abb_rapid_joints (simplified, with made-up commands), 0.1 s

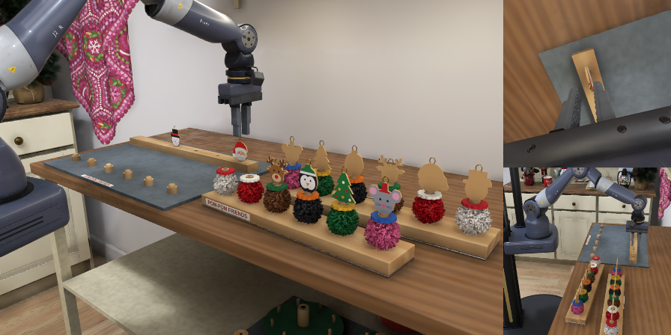R joints 26 55 57 0 69 -99, 583 -254 109, -1 1 -100, -96 29 1, 20. Torso joints 518. Base. Camera -411 -767 348, 86 42 -29, 43 -90 -3
MoveAbsJ [26.0,55.1,56.7,0.1,68.7,-99.1], v10, fine, tool0;
g_MoveTo 20.2;
Set_torso [517.6];
Set_base [0.0,0.0,0.0];

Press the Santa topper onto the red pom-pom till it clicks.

MoveAbsJ [26.1,55.7,58.3,0.1,66.6,-99.7], v80, fine, tool0;
